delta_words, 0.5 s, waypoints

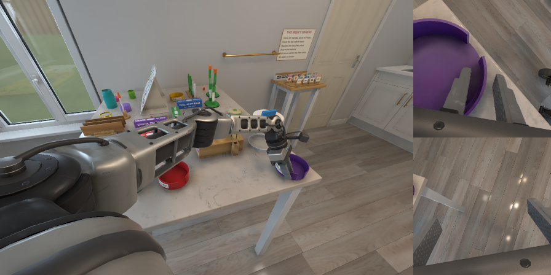R 470 128 21, 39 82 42, 73 0 -68, 110. L 314 452 399, 44 84 -32, -58 0 -81, 29. Base. Head 43 36. Camera 1362, 0 58 81, 100 0 0

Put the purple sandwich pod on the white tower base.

R ccw 1 L up 22 ccw 3 close 29 E498500
